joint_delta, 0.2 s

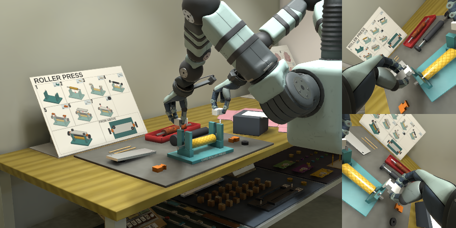R joints 150 13 37 124 37 5 19, 481 -92 148, 2 14 -99, 99 -11 0, 19, tips 13 23 104, 20 55 105, 5 55 105, -9 36 46. L joints 145 22 36 119 31 3 -5, 503 102 145, -2 -14 -99, -99 11 1, 19, tips 13 -23 104, 20 -55 105, 5 -55 105, -8 -36 47. Torso joints 670. Base. Camera -460 1219 493, 65 -73 -22, -75 -66 -2

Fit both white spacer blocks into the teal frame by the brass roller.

R487492500504498517509485t502515495i499491497m500493497r500500500 L489495499503497514504486t501486496i499507498m499507498r500500500 B500500500
